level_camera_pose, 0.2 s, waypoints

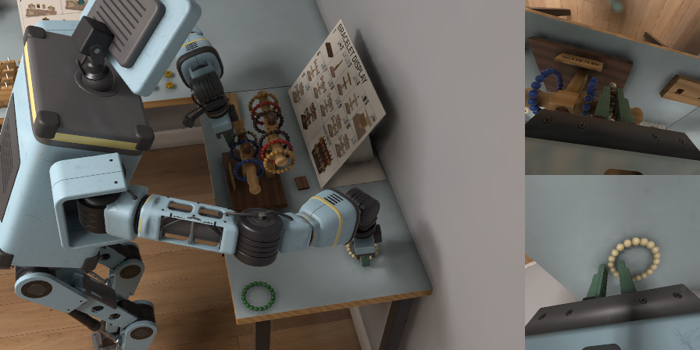R 281 1468 1058, 17 99 1, -2 0 100, 20. L -71 1376 1386, 26 96 5, -19 0 98, 10. Base. Camera 1481, 1 74 67, 100 -1 0
R570867514517599501498500600020 L482844597526596505481500598010 B500500500

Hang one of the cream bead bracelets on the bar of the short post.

R570867514517599501498500600006 L482844597525597505481500598022
